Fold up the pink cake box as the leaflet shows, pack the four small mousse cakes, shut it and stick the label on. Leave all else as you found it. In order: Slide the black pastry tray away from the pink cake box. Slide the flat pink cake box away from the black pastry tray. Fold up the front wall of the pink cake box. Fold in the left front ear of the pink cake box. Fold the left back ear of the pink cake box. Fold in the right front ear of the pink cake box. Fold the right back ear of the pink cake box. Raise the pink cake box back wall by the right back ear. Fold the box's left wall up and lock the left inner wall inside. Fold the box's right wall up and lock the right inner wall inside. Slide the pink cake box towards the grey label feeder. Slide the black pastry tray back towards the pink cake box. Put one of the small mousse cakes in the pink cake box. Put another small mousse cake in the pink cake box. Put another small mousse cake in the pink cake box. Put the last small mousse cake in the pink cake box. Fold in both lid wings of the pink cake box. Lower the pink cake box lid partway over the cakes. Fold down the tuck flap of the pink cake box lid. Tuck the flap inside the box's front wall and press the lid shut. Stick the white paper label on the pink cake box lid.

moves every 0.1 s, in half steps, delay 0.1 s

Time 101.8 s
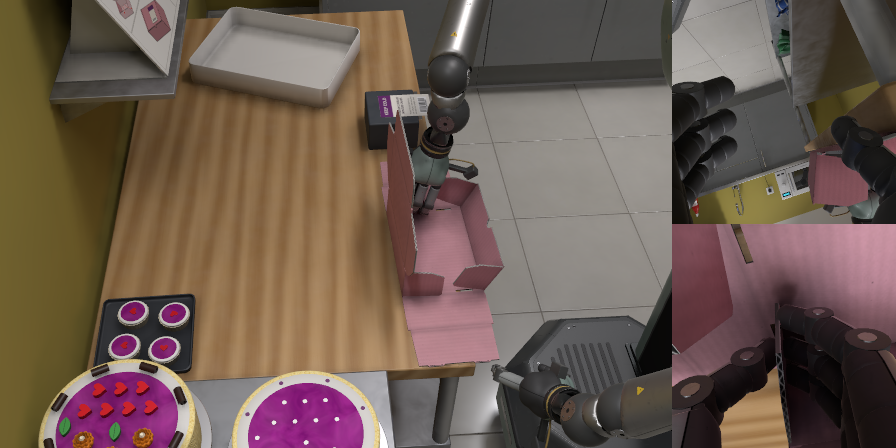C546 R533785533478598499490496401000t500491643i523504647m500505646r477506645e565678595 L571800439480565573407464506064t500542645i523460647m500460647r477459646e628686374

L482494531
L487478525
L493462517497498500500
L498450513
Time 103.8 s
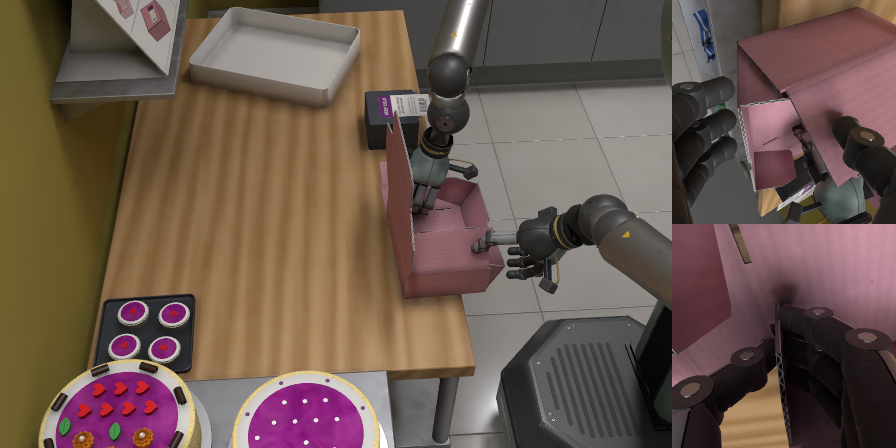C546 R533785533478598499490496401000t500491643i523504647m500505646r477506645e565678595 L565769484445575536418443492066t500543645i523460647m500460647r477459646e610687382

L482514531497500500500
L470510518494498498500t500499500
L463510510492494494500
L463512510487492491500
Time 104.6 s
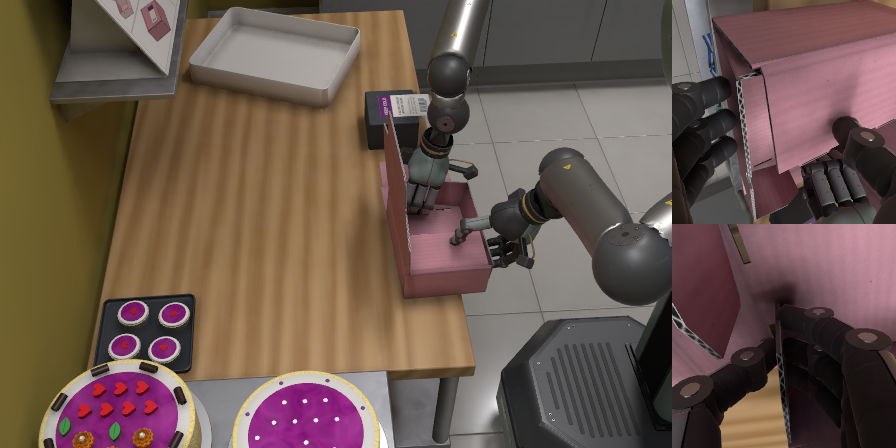C546 R533785533478598498490496401000t500491643i523505647m500505646r477506645e565678595 L557773493450585519413451493065t500543645i523458647m500460647r477459646e583684405

L484528505472486474500
L487532501477492474500
L491534496482496477500i500502500
L492534494486498478500
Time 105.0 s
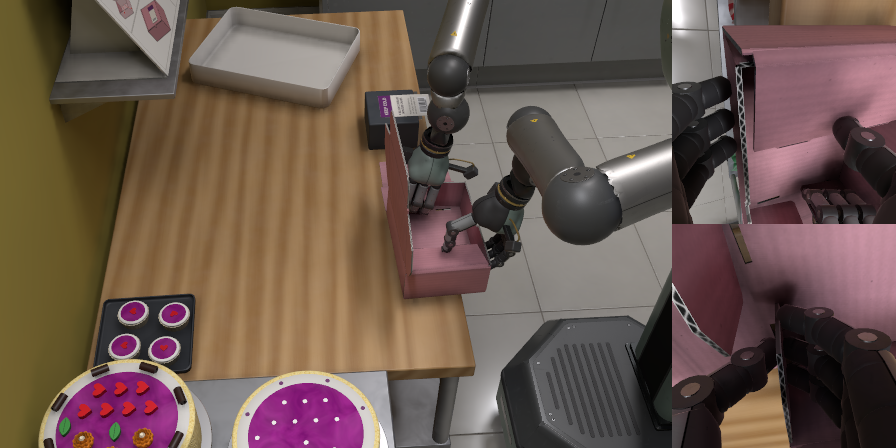C546 R533785533478598498490496401000t500491643i523505647m500505646r477506646e565678595 L554779494465594501407465494067t500543645i523458647m500459647r477459646e571681426

L496538492489498485500t500499501
L504544488490500500500i500502500
L511548481491500513500t500498500i500503500
L509540477489500512500t500499500i500502500
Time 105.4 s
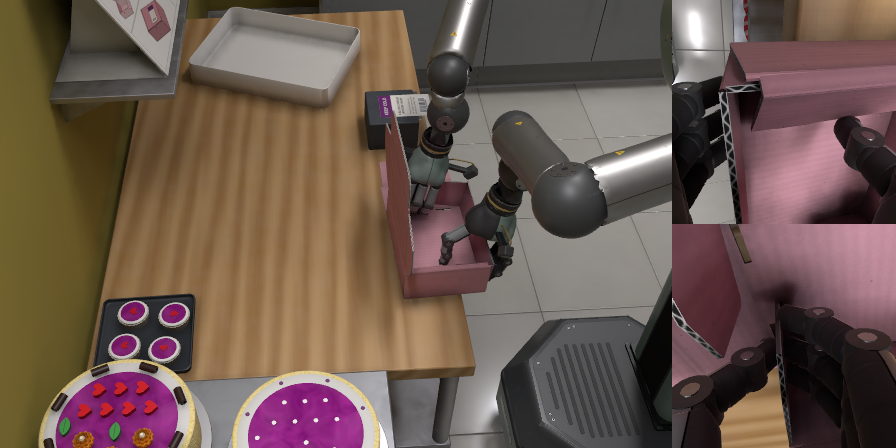C546 R533785533478598498490496401000t500491643i523505647m500505646r477506646e565678595 L555787493469595493405468496067t500544645i523459647m500459647r477459646e570685433

L506528475489500505500i500499500m500499500
L502516470488498499500t500497500i500499500m500501500e496496509
R505528504 L503512462490498497500t500496500m500501500e494482508
L502510460494496495500t500494500m500501500e498482496
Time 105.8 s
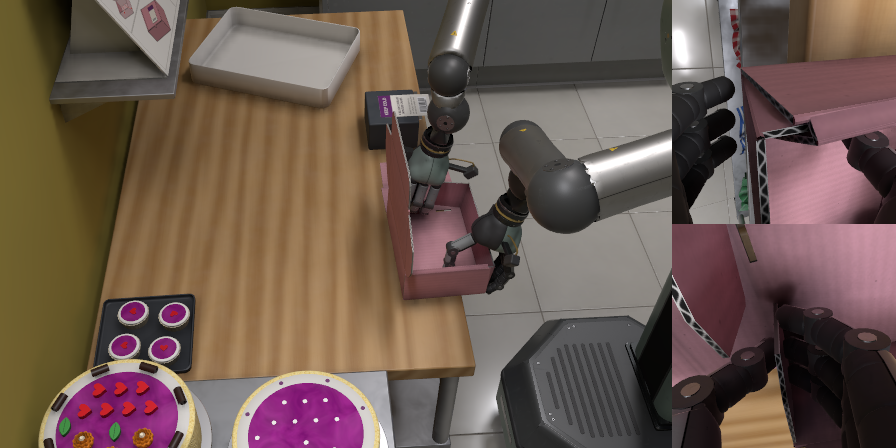C546 R533785533478598498491496401000t500491643i523504646m500505646r477507646e565678595 L556791490463592487407463500070t500547645i523459647m500459647r477459646e569687437

L503506458t500493500m500499500e502486487
L505506459496494495500t500491500m500499500e503492482
L504506464495494496500t500490500e503498482
L504506474t500489500e502500487
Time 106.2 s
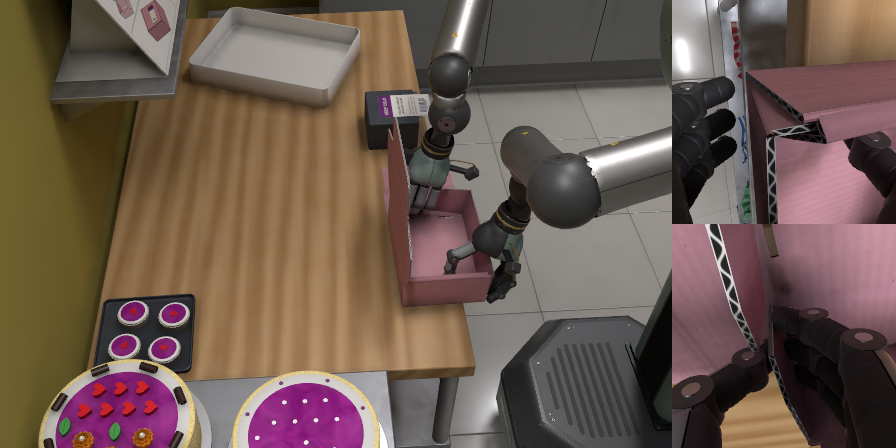C546 R533785531478598497492495400000t500492643i523501646m500507646r477512647e565678595 L556791485464592485407463502071t500548645i523459647m500459647r477459646e569684436

Lt500488500
L504506478t500487499
Lt500486499
L504506481500492497500t500485499
L502504487502492497500t500485499
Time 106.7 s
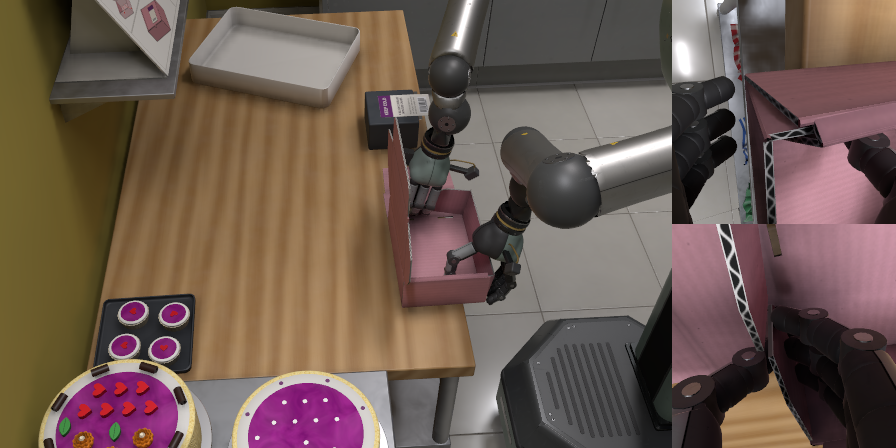C546 R533785532478597497492495400000t500492643i523501646m500507646r477513647e565678595 L556791484463592485407463503070t500547645i523459647m500459647r477459646e569683436

L500504493504492498500t500484499
L501504498505494496500
L500506503505496496500t500486499
L499508504
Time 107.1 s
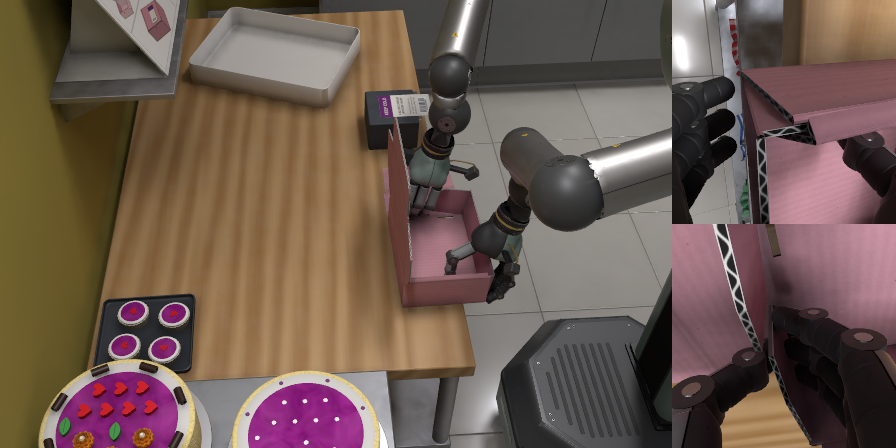C546 R533785532478597497492495400000t500492643i523501646m500507646r477513647e565678595 L555790485463592487407463501065t500541645i523459647m500459647r477459646e569683434

L500508507502496497500
L501512508t500496500
L500514507t500500501
L499514504t500503501
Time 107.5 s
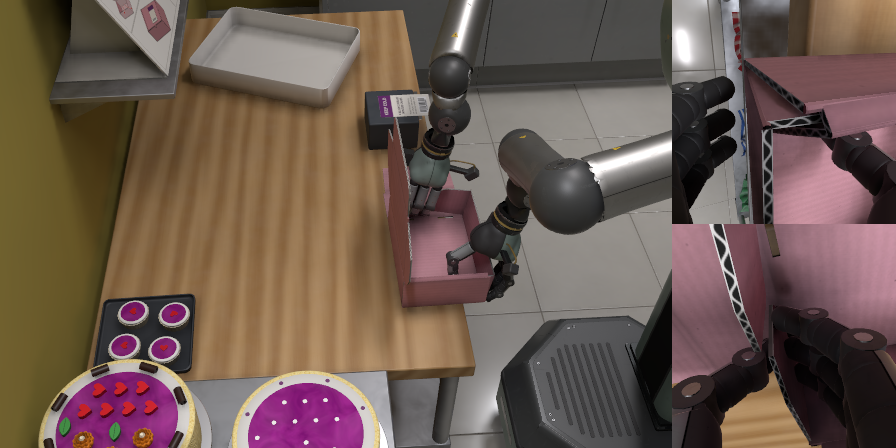C546 R533785531478598497492495400000t500492643i523501646m500507646r477513647e565678595 L555792487465593488407464499056t500533644i523459647m500459647r477459646e569685435

L500518503t500505501
Lt500506501
Lt500506501
Lt500506501
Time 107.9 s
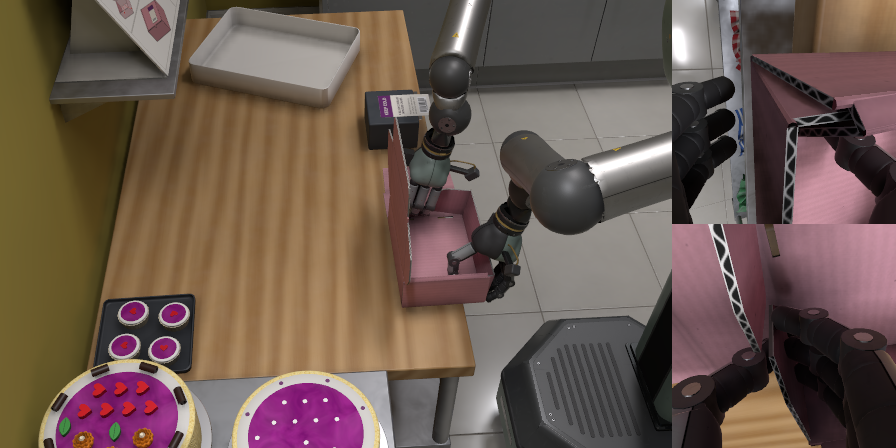C546 R533785531478597497492496400000t500492643i523501646m500507646r477513647e565678595 L556793487463592489407463499059t500536644i523459647m500459647r477459646e569686436

Lt500506501
Lt500506501
R502522511 Lt500505501
R501518508 Lt500505501
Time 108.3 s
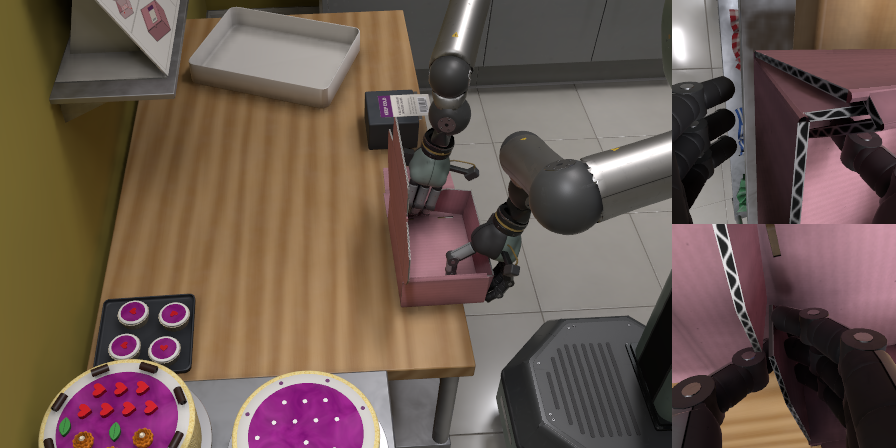C546 R533785532478598497492495400000t500492643i523501646m500507646r477512647e565678595 L555793488463592489407463499064t500541644i523459647m500459647r477459646e569686436

R502512504
R502506501 Lt500503501
R501504496
R501504488 Lt500501501
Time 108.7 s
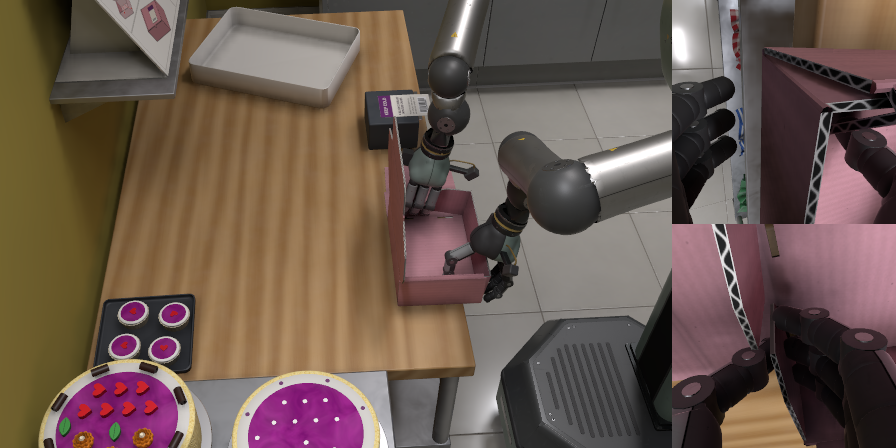C546 R533785531479598498491496400000t500491643i523502646m500506646r477511647e564678594 L555794488463592489407463499068t500544645i523459647m500459647r477459646e569686436

R502502484r500488495 Lt500500501
R501502481
R501502486i500486493r500492497 Lt500499501
R501502491i500484492r500495498 Lt500498501
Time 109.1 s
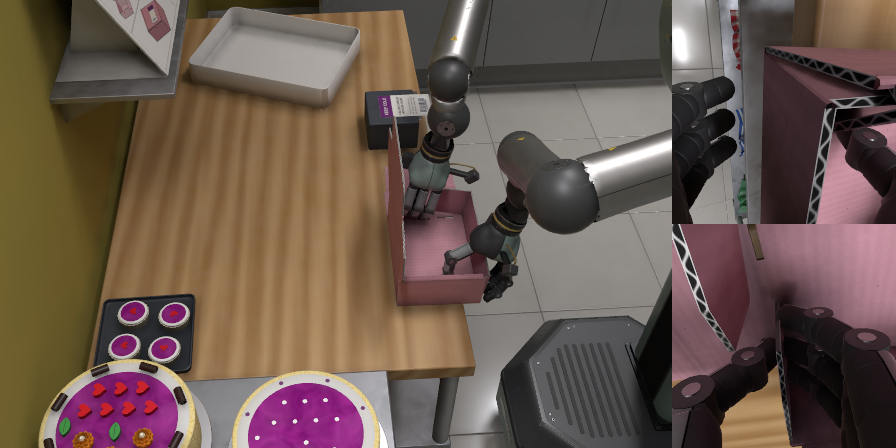C546 R533785529479598499490497401000t500491644i523505647m500506646r477506646e564678591 L555794488463592488407463499068t500545645i523459647m500459647r477459646e569686436

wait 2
Rt500514493i500488494m500492497r500498499 Lt500498501
Rt500504498i500496498m500498499r500499499 Lt500497500
Rt500499500i500501500m500501500r500501500
hold
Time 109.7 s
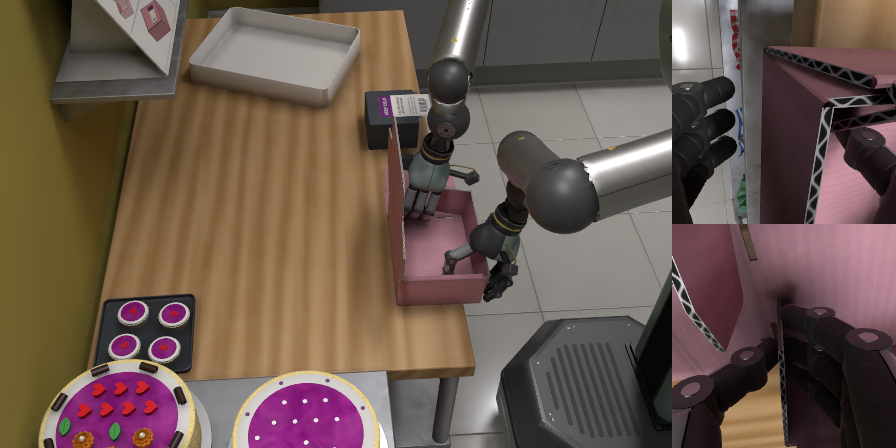C546 R533785528479598499490497401000t500490644i523506647m500506647r477506646e564678590 L555794488463592488407463499068t500544645i523459647m500459647r477459646e569686436

Rm500501500r500502500 Lt500497500
Rt500499500i500500499m500501500 Lt500496500
Rt500497500i500503499m500503500r500504500
Rt500492500i500509499m500509500r500508501
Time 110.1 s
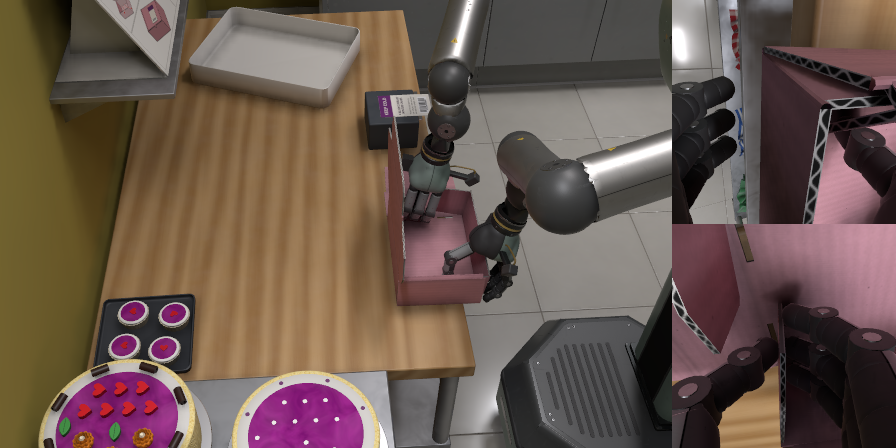C546 R533785528479598499490497401002t500488644i523508648m500507647r477507646e564678590 L555794488463592488407463499067t500544645i523459647m500459647r477459646e569686436

Rt500489500i500512500m500511500r500510501
Rt500492501i500508500
Rt500496500r500505500 Lt500495500
Rt500500501
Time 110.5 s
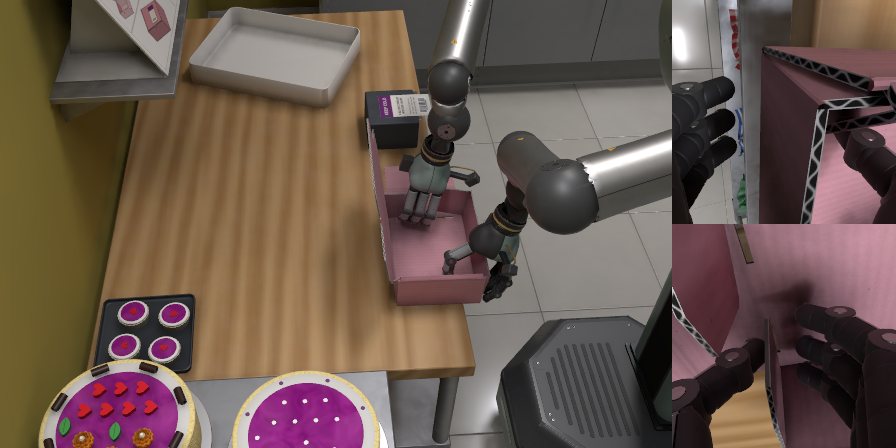C546 R533785528479598499491497400020t500479645i523518647m500517647r477516647e564679590 L555794488463592489407463499067t500544645i523459647m500459647r477459646e569686436

R502494501t500501500
R502470501498496496500
R503448500496494492500t500501500
R504438501494494491500e501458518
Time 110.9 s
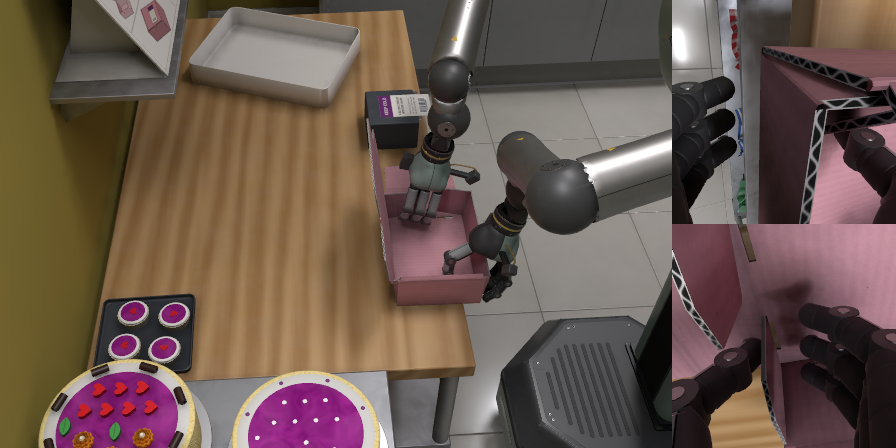C546 R533783528481598498492496400022t500479645i523519647m500519647r477518646e564677591 L555794488463592489407463499067t500543645i523459647m500459647r477459646e569686436

R504436501494494491500e501458516 Lt500495501
R504438501497492490500
R502442501497494490500
R503466500496496495500 Lt500494500
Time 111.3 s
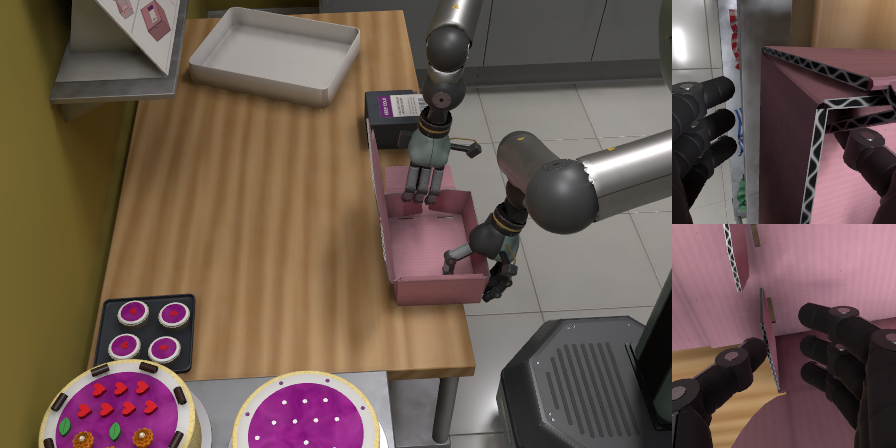C546 R533769528487599493497493400022t500479645i523519647m500519647r477518646e564668595 L555794488463592488407463499067t500543645i523459647m500459647r477459646e569686436

R501488498498498499500
hold
hold
hold
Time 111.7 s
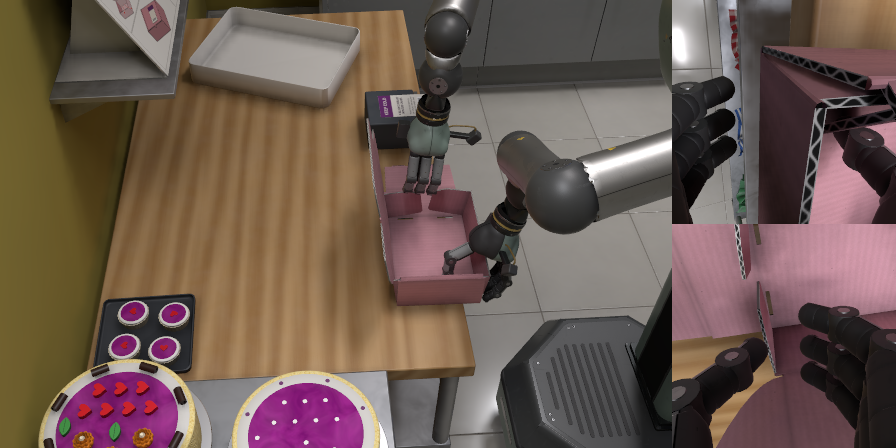C546 R534765528490599492498492400022t500479645i523519647m500519647r477518646e565666597 L555794488463592488407463499066t500543645i523459647m500459647r477459646e569686436

hold
R504500501 Lt500494500
hold
hold
R500498493
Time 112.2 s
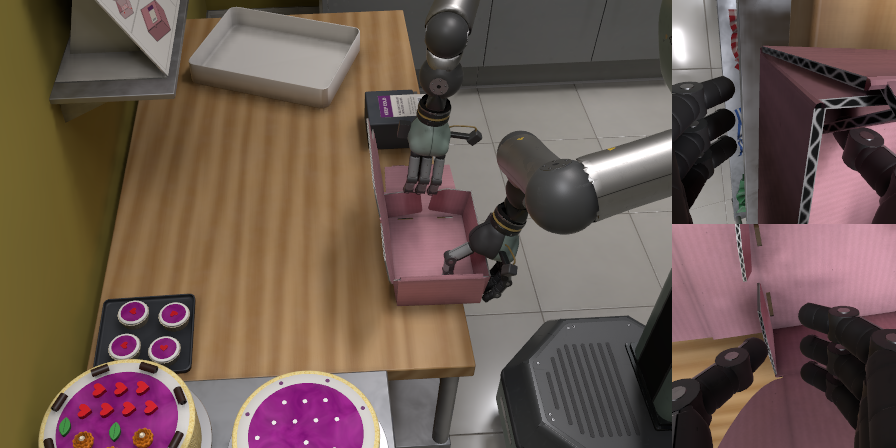C546 R534765528490599492498492400022t500479645i523519647m500519647r477518646e565666597 L555794488463592488407463499066t500543645i523459647m500459647r477459646e569686436

R498496454498498496500t500497500i500504500m500504500r500504500
R497492412496494492500t500493500i500507500m500507500r500508500
R497490392496494492500t500490500i500510500m500510500r500510500
R497490389496494492500t500488500i500511500m500511500r500511500e490500399
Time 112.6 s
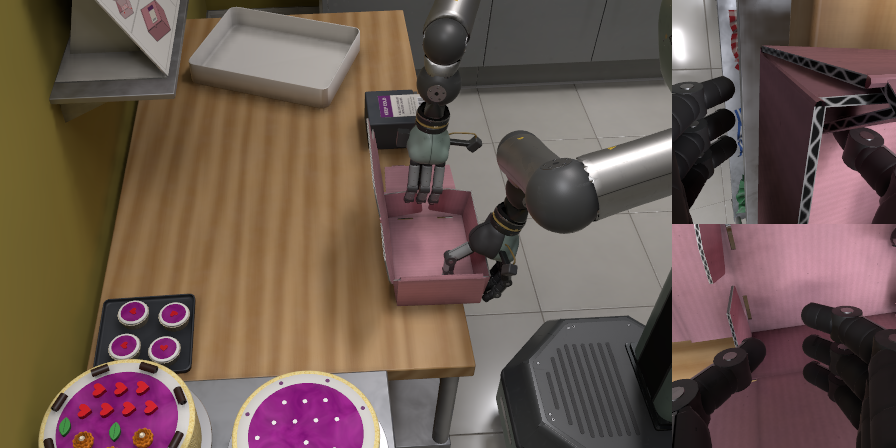C546 R534764521492599491499491400025t500478645i523520647m500520647r477520646e563667589 L555794488463592488407463499066t500543645i523459647m500459647r477459646e569686436

R499492393496494492500t500488500i500512500m500512500r500511500
R498494397495494494500t500489500i500510500m500510500r500510500
R500500411496496495500r500507500
R502506420
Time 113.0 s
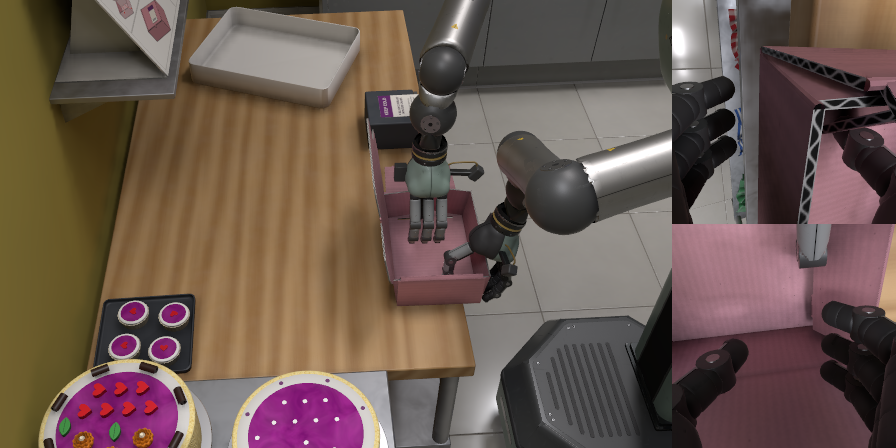C546 R532763495500599487504487401053t500464645i523535647m500535647r477534647e562668567 L554794488463592489407463499066t500543645i523459647m500459647r477459646e569686436

R504514429498498499500
R505516442
R503510465499500502500
hold
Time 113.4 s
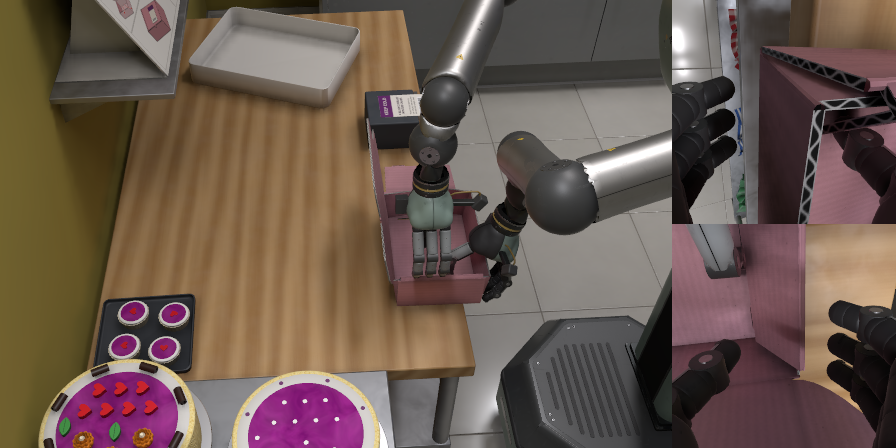C546 R533765479502599486505486401060t500460645i523538647m500538647r477538647e565671550 L554794488463592489407463499066t500543645i523459647m500459647r477459646e569686436

hold
hold
hold
hold
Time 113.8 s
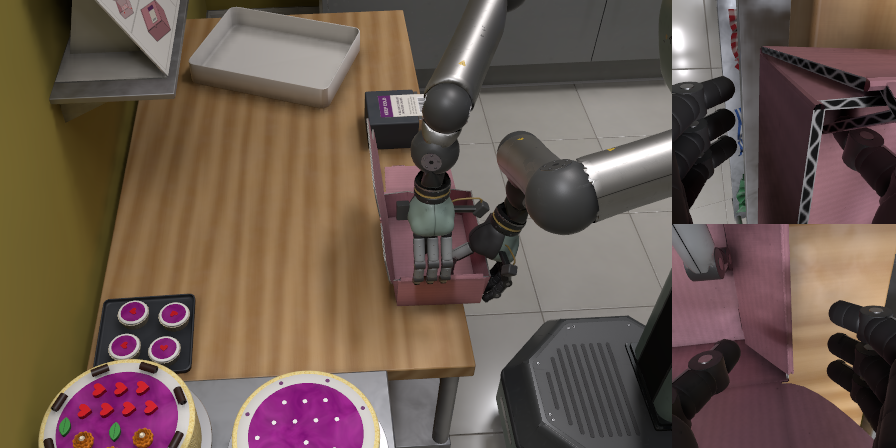C546 R533766478501599486505486401060t500460645i523538647m500538647r477538647e565672549 L554794488463592489407463499066t500543645i523459647m500459647r477459646e569686436

hold
R500498503
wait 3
R498518503
R495536504500502500500 Lt500493500
R496544505500504500500
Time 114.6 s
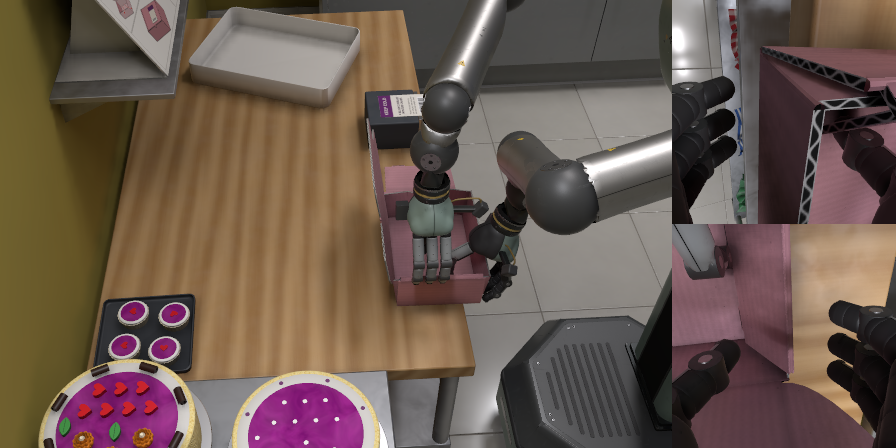C546 R532766478501599486505486401060t500460645i523538647m500538647r477538647e565672549 L555794488463592489407463499066t500543645i523459647m500459647r477459646e569686436

R494540505500504500500
R496538505
R499536504499502502500
R500532503
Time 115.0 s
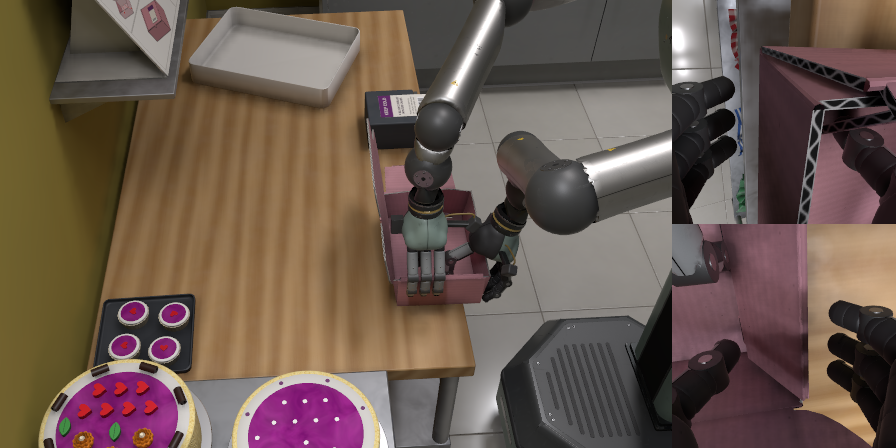C546 R531777479501599486503486401060t500460645i523538647m500538647r477538647e566678547 L554794488463592489407463499066t500543645i523459647m500459647r477459646e569686436

R502528501
R500516500
R500504500
hold
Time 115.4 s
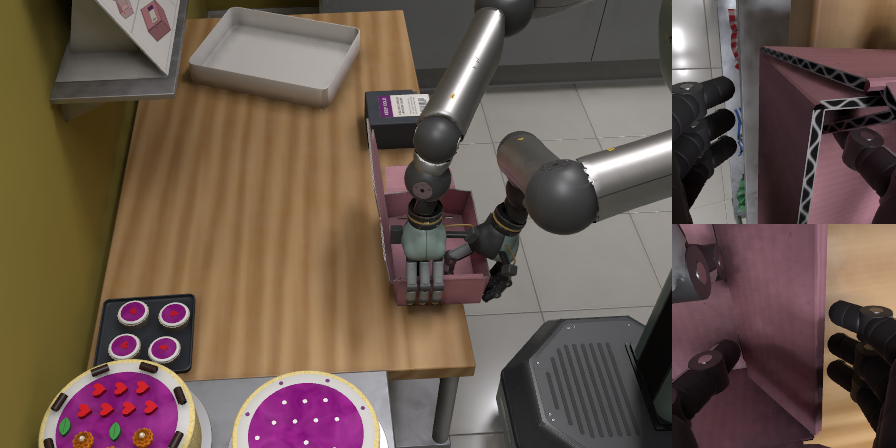C546 R531783479500599486502486401060t500460645i523538647m500538647r477538647e567682546 L554794488463592489407463499066t500543645i523459647m500459647r477459646e569686436

hold
R502500501t500502500i500498500m500498500r500498500
R502502501t500505500i500495500m500495500r500495500
R503504500
Rt500505500i500495500m500495500r500495500
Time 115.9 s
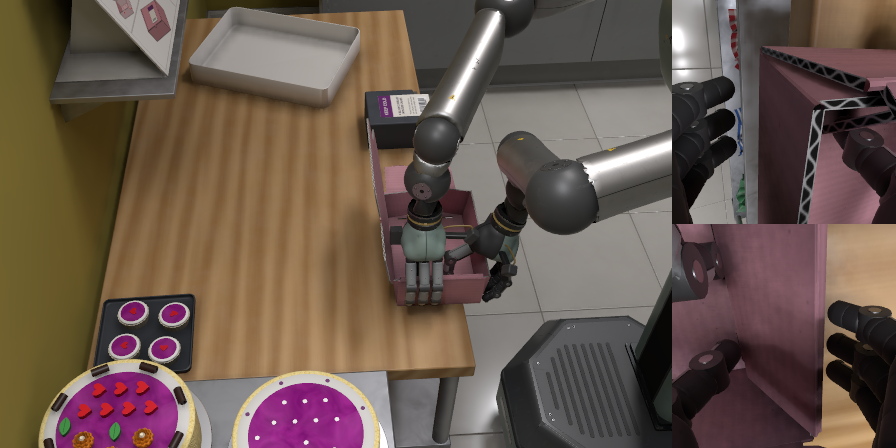C546 R531783479500599486502486401057t500462645i523536647m500536647r477536647e567682546 L554794488463592489407463499066t500543645i523459647m500459647r477459646e569686436

R503502500t500505500i500494500m500495500r500495500
R501502498t500500499i500494500m500495500r500495500
R501502498t500499500i500494500m500494500r500495500 Lt500493499
R501502498i500494500m500494500r500495500
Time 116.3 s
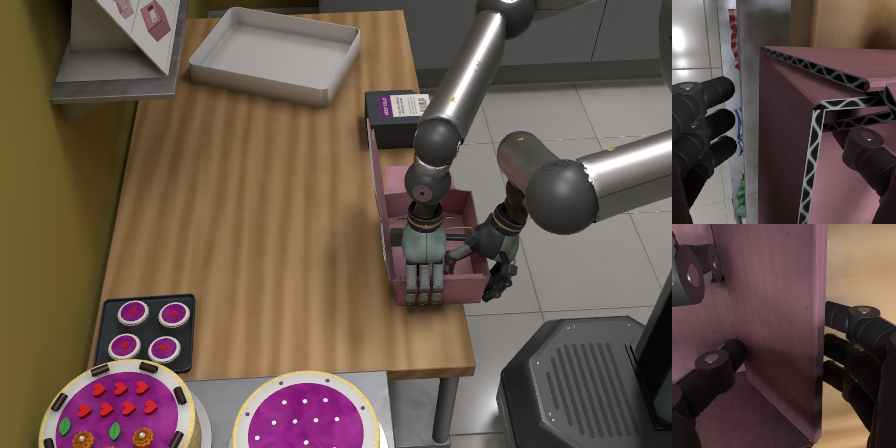C546 R531784478500599486502486401048t500465645i523530647m500530647r477531647e567683546 L554794488463592489407463499066t500543645i523459647m500459647r477459646e569686436

R503504500i500494500m500494500r500495500
R503504500i500494500m500494500r500495500
R501504498500500500500i500494500m500494500r500495500
R501504498i500494500m500494500r500495500 Lt500494500
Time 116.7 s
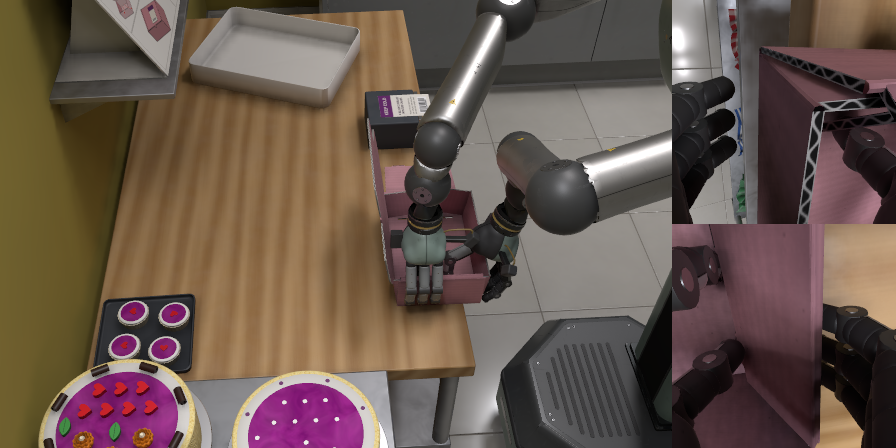C546 R531785478500599486502486401043t500464645i523524647m500524647r477525647e567683545 L554794488463592489407463499066t500543644i523459647m500459647r477459646e569686436

R503504500i500494500m500494500r500495500
R503504500i500494500m500494500r500495500
R501506498i500499500m500499500r500495500 Lt500493501
Ri500500499r500495500
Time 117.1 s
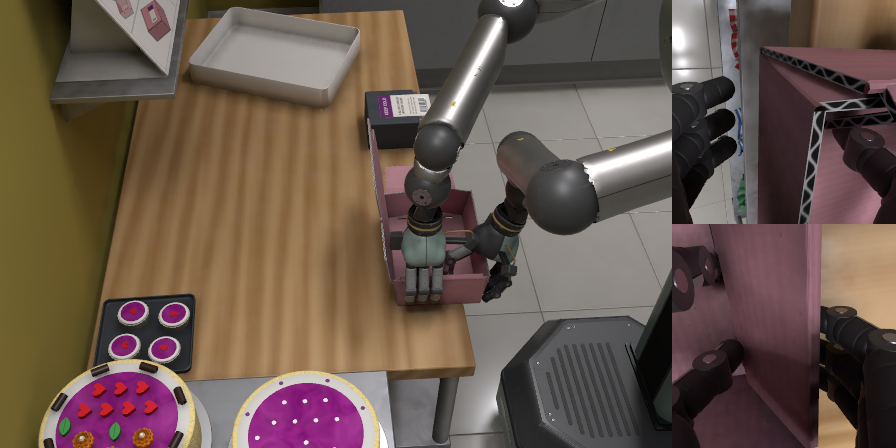C546 R531785477500599486502486401037t500463645i523517647m500517647r477519647e568684544 L554794488463592489407463499066t500543644i523459647m500459647r477459646e569686436

R503508500r500495500
Rt500505499i500495498m500496498r500498499
R503506500t500514497i500491497m500491497r500494497
Rt500523494i500488496m500488496r500491496
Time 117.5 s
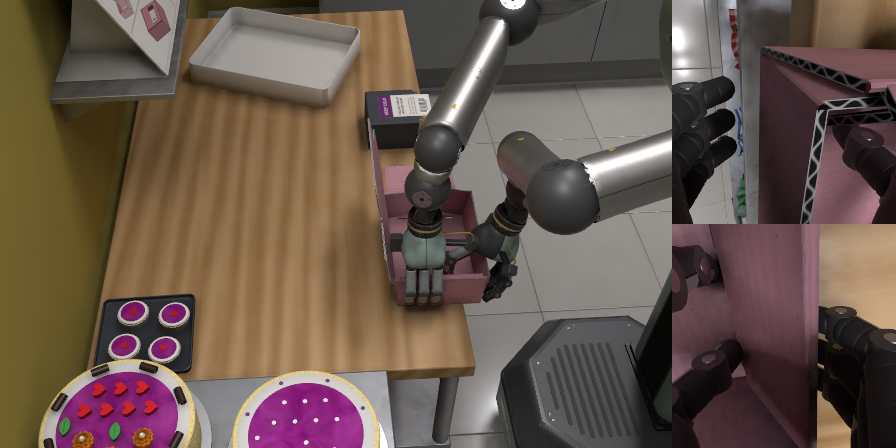C546 R531786477500599486502486401036t500463645i523517646m500517647r477516647e568684543 L555794488463592489407463499066t500543645i523459647m500459647r477459646e569686436

Rt500524494i500488496m500488496r500490496
Ri500488496
Rr500490496
Rm500489496
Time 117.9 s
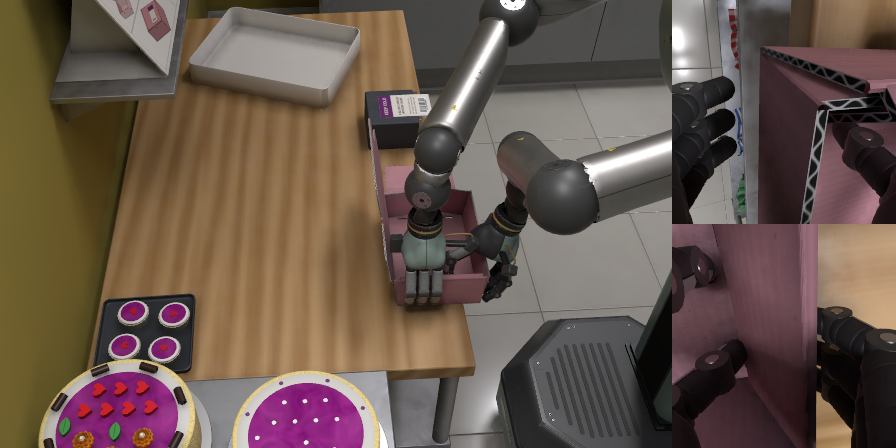C546 R531786477500599486502486401030t500466644i523514646m500514646r477514646e568685543 L555794488463592489407463499066t500543645i523459647m500459647r477459646e569686436

Rr500490497
Lt500493500
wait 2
L504502495
L504496495
L504492495
L504490495
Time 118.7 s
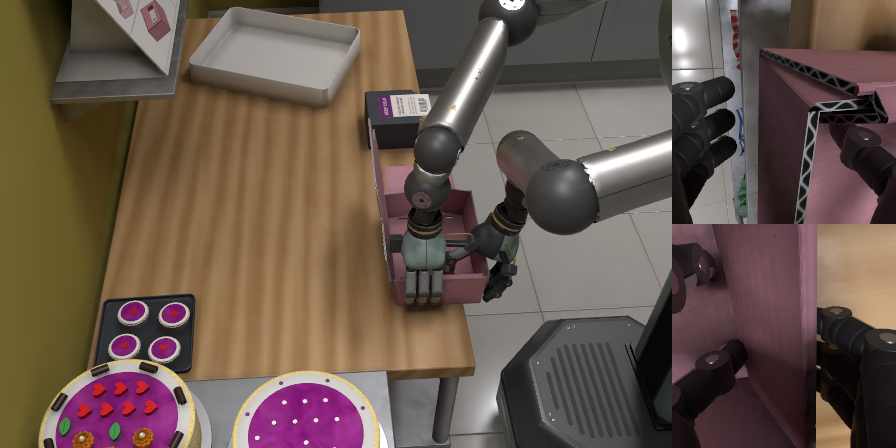C546 R531786477500599486502486401030t500466644i523514646m500514646r477514646e568684543 L555793487464593489407464499063t500540645i523459647m500459647r477459646e569685436

L502492497t500497499
Lt500502500
Lt500505500
L500498503t500506500
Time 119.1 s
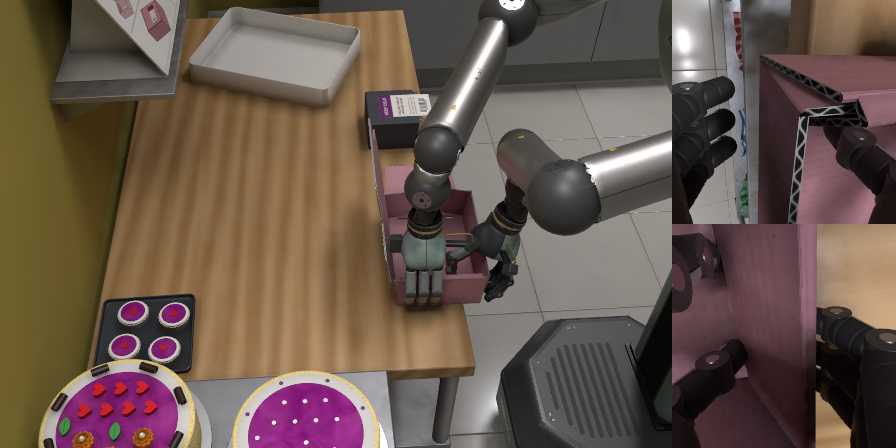C546 R531786477500599486502486401030t500466644i523514646m500514646r477514646e568684543 L555792487465593488406465499061t500538645i523459647m500459647r477459646e569684435

hold
L502498501
hold
L503496502
hold
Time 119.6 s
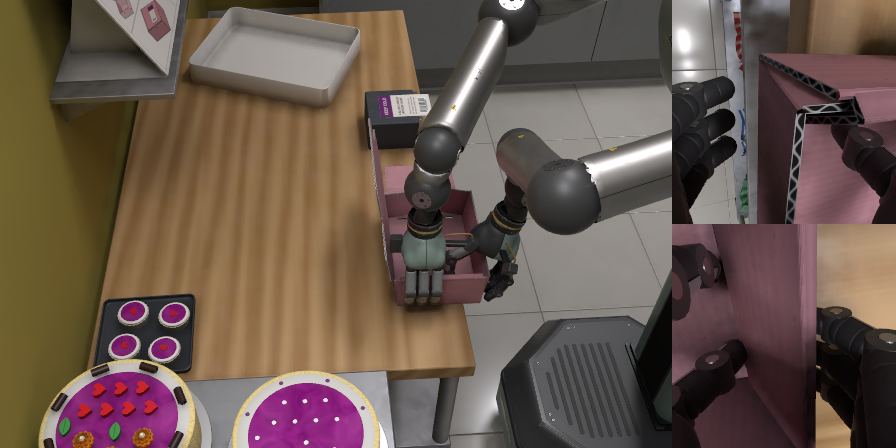C546 R531786477500599486502486401030t500466644i523514646m500514646r477514646e568684543 L555792487465593488406465499065t500542645i523459647m500459647r477459646e569684435

L502498501
hold
hold
L501502496497504500500
L500504490494506501500
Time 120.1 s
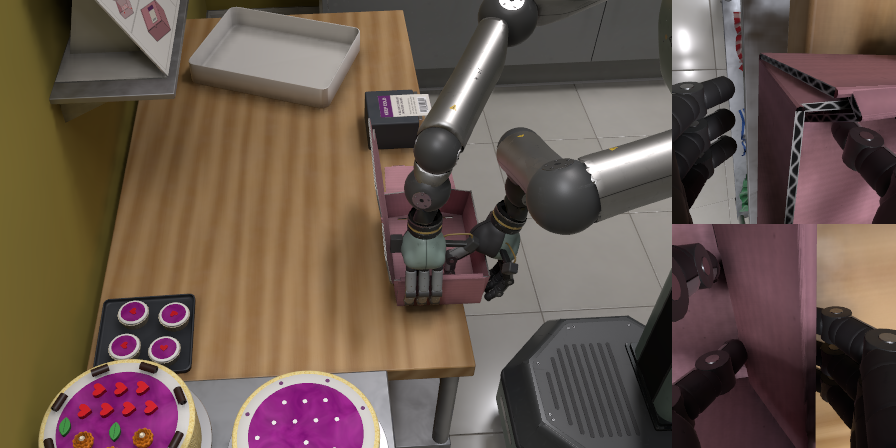C546 R531786477500599486502486401030t500466644i523514646m500514646r477514646e568684543 L555792487465593488406465499066t500542645i523459647m500459647r477459646e569684435

L499506492494504501500
L499508494
L501512496
L502512497
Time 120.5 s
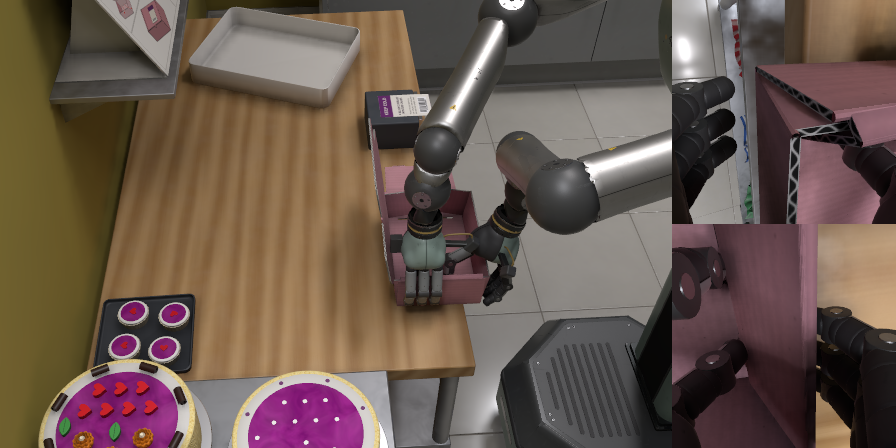C546 R531786477500599486502486401030t500466644i523514646m500514646r477514646e568684543 L554793485464592487407464503066t500543645i523459647m500459647r477459646e569685435

L502510497500500500500
L501508498
hold
hold
Rt500511497i500494498m500495498r500495498 Lt500498501
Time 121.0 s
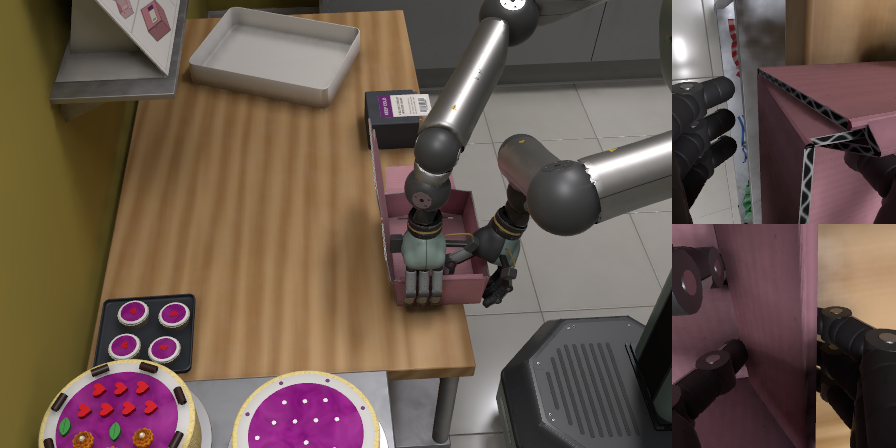C546 R531786477500599486502486401031t500466644i523514646m500514646r477514646e568685543 L555794485462592487407463503067t500544644i523459647m500459647r477459646e569686435

Rt500499500i500499500m500499500r500499500
Ri500501500m500501500r500501500
hold
Rt500501500i500501500m500501500r500501500
Rt500499500i500501500m500501500r500501500
Rt500495500i500505500m500505500r500505500 Lt500497501
Rt500491500i500513500m500513500r500514500
Rt500489500i500516500m500516500r500516500
